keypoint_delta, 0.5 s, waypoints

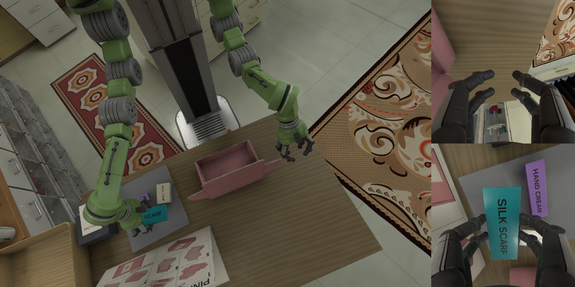R -368 808 51, 2 100 -4, -22 5 97, 53, tips 18 -35 146, 18 34 146, -18 34 146, -18 -34 146. L 183 764 261, 27 91 -32, 91 -14 38, 30, tips 18 23 147, 18 -23 146, -18 -23 146, -18 23 147. Base. Camera 1771, -12 92 37, 99 13 0

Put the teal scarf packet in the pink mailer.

R579472616511495497506503464t500508499i500488498m500488498r500512498 L500500500t500500500i500500500m500500500r500500500 B500500500
